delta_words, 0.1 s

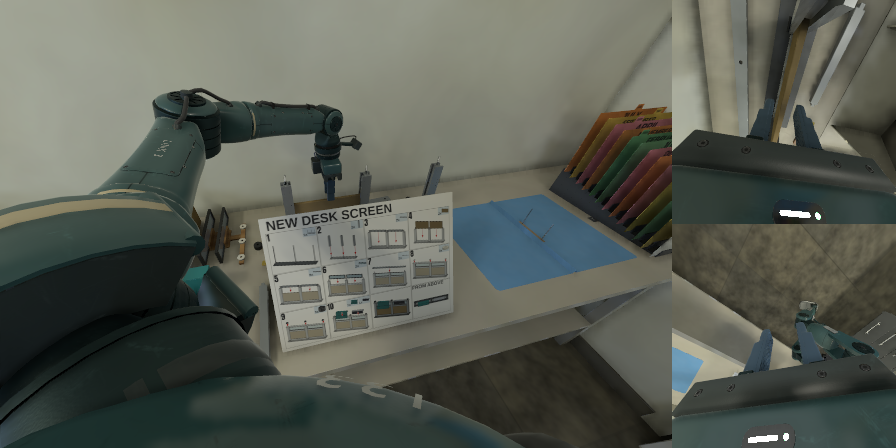R 442 282 -140, 0 100 0, -42 0 -91, 34. L -19 411 595, 1 100 1, 24 1 -97, 29. Base. Head 41 42. Camera 572, 0 67 74, 100 0 0

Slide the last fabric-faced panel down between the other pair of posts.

R right 0 L left 23 up 22 away 8 ccw 5 B500500500
